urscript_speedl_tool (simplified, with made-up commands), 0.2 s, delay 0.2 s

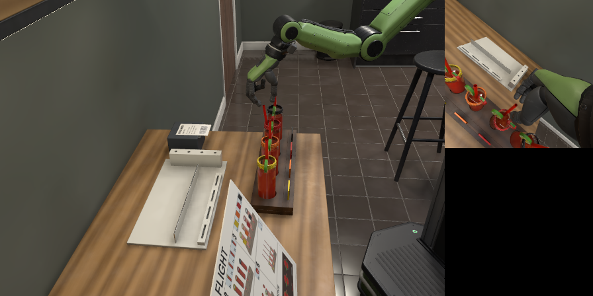R 100 570 1137, 19 98 -8, -98 19 -2, 27, tips 15 26 124, 24 68 125, 6 68 126, -10 40 66. Base. Camera 1644, -3 55 84, 100 6 0

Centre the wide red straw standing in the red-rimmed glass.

speedl(in_tool([-0.005, 0.011, 0.042, 0.00, 0.00, 0.00]), a=5)
rq_move(183)
set_thumb([0.000, 0.000, 0.000])
set_index([0.000, 0.000, 0.000])
set_middle([0.000, 0.000, 0.000])
set_ring([0.000, 0.000, 0.000])
set_base([0.000, 0.000, 0.00])
